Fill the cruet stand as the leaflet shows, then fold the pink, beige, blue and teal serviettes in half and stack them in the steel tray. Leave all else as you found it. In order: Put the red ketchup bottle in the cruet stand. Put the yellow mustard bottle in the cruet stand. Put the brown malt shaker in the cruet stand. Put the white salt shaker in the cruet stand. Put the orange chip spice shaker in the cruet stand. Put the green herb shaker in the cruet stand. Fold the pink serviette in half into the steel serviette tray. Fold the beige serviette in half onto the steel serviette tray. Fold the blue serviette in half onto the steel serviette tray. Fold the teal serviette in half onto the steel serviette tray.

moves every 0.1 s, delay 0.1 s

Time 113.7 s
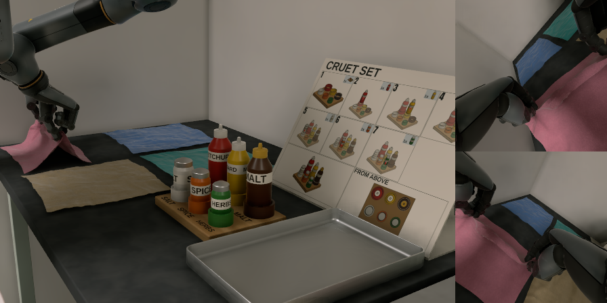C516 R399578549488599508576503565000t514544621i524553623m506545563r486543556e464492511 L377577589492599512416500446000t517451620i524444625m506452621r486457556e299549509

R501493498 L502493498t503484492
R501490497 L502491498
R502488497 L502488498
R503486498 L502486497
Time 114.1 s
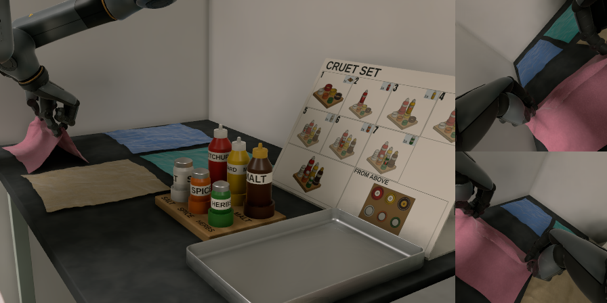C516 R399574548488599508576503565000t514544621i524553623m506545563r486543556e465490510 L377573588492599512416500446000t517451620i524445625m506452621r486457556e299549511

R503484497e508495496 L503484497
R503483496e507495496 L504482497
R503483496e506492497 L504482497
R503483497e505488498 L503483497
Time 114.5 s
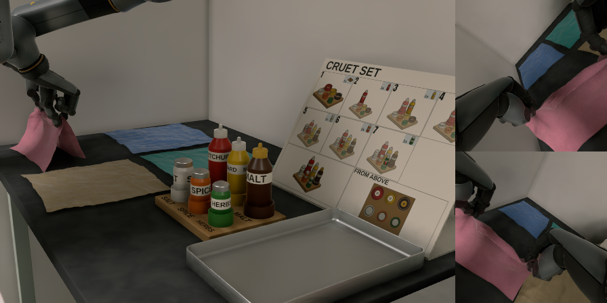C516 R401567547488599509576503565000t514544621i524553623m506545563r486543556e468487509 L379566587492599512416500446000t517451620i524445625m506452621r486457556e300549513

R503483496e507489497 L503483497
R503483497 L503483497
R503485497 L503485497
R502487497 L502487498
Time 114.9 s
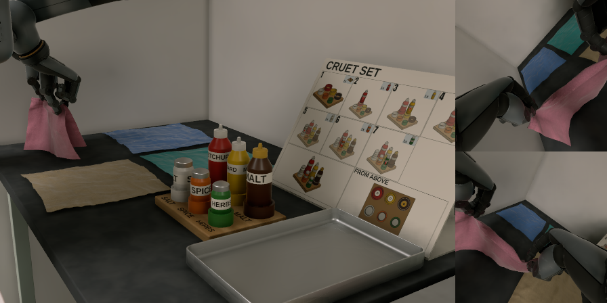C516 R402560546488599508576503565000t514544621i524553623m506545563r486543556e471482507 L380559586492599512416500446000t517451620i524445625m506452621r486457556e302549516

R502489497 L502488498
R502491498 L502491498
R501493499 L501493498
R501495499 L501495499
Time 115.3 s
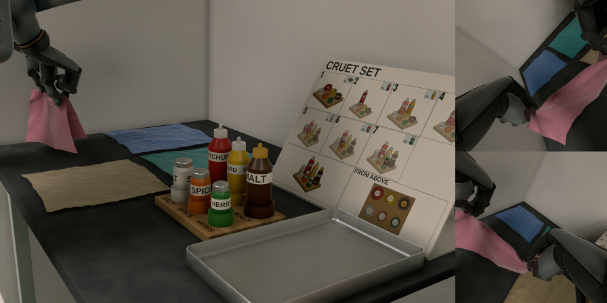C516 R403555545489599508576503565000t514544621i524553623m506545563r486543556e472480507 L381555585492599512416500446000t517451620i524445625m506452621r486457556e303548518

R500497499 L501497500
hold
R500499500 L500499499
hold
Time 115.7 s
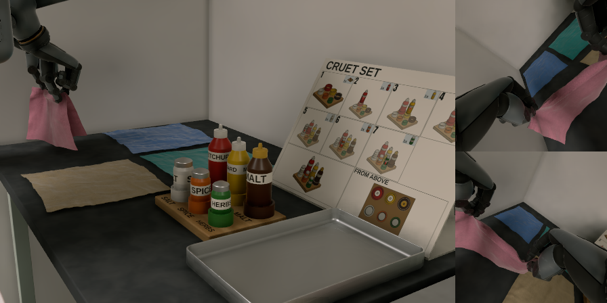C516 R403554544489599508576503565000t514544621i524553623m506545563r486543556e472479506 L381553585492599512416500446000t517451620i524445625m506452621r486457556e303548518

L500500500
hold
hold
hold
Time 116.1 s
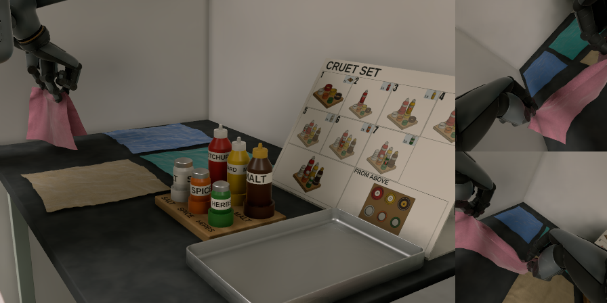C516 R403554545488599508576503565000t514544621i524553623m506545563r486543556e472479506 L381553585492599512416500446000t517451620i524445625m506452621r486457556e303548518

hold
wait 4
R501498500 L502498500
R503496501 L504496501
R505494501 L505494502
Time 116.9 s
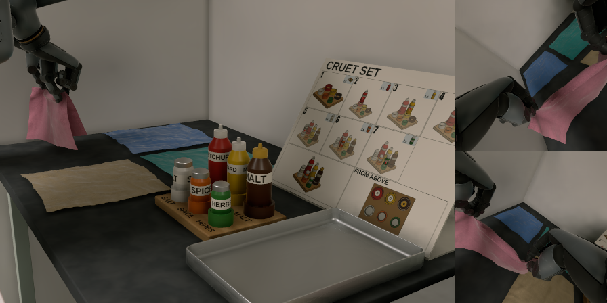C516 R403554545488599508576503565000t514544621i524553623m506545563r486543556e473479506 L382553585492599512416500446000t517451620i524445625m506452621r486457556e304548520

R507493502500501500500 L507493502
R509490503 L510490503
R510488503 L511488504500501500500
R512486503500501500500 L513486504
